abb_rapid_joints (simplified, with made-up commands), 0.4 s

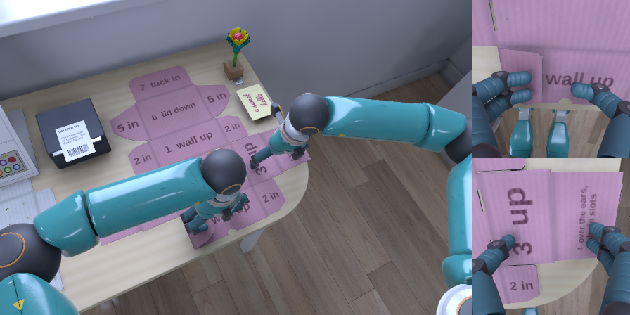R joints 98 71 -63 112 -102 86 -28, 531 -206 19, 17 -2 -99, 4 -100 2, 94, tips 0 -56 145, 12 55 147, -12 55 147. L joints 112 38 -74 104 -94 90 3, 442 -15 15, 0 1 -100, 4 -100 -1, 44, tips 0 31 129, 12 -30 131, -12 -30 130. Torso joints 318. Base. Camera 238 109 746, 39 -27 -88, -40 -91 11
T_ROB_R: MoveAbsJ [97.5,70.6,-63.1,111.8,-102.1,85.8,-28.5], v10, fine, tool0;
T_ROB_R: g_MoveTo 93.8;
T_ROB_R: Set_thumb [0.0,-56.1,145.3];
T_ROB_R: Set_index [11.5,55.0,147.0];
T_ROB_R: Set_middle [-11.5,54.8,146.7];
T_ROB_L: MoveAbsJ [112.5,38.0,-73.9,104.4,-94.3,90.2,3.3], v10, fine, tool0;
T_ROB_L: g_MoveTo 44.4;
T_ROB_L: Set_thumb [0.0,31.3,129.3];
T_ROB_L: Set_index [11.5,-30.2,130.7];
T_ROB_L: Set_middle [-11.5,-30.0,130.3];
Set_torso [317.6];
Set_base [0.0,0.0,0.0];

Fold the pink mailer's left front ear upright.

T_ROB_R: MoveAbsJ [96.7,69.4,-64.5,111.1,-103.8,85.3,-28.0], v20, fine, tool0;
T_ROB_R: g_MoveTo 100.2;
T_ROB_R: Set_thumb [0.0,-62.8,145.1];
T_ROB_R: Set_index [11.5,55.4,146.9];
T_ROB_R: Set_middle [-11.5,53.6,147.6];
T_ROB_L: MoveAbsJ [112.7,36.4,-74.9,102.8,-95.1,90.7,3.1], v20, fine, tool0;
T_ROB_L: g_MoveTo 44.2;
T_ROB_L: Set_thumb [0.0,31.4,129.2];
T_ROB_L: Set_index [11.5,-30.0,130.0];
T_ROB_L: Set_middle [-11.5,-29.9,130.3];
Set_base [0.2,0.0,0.0];
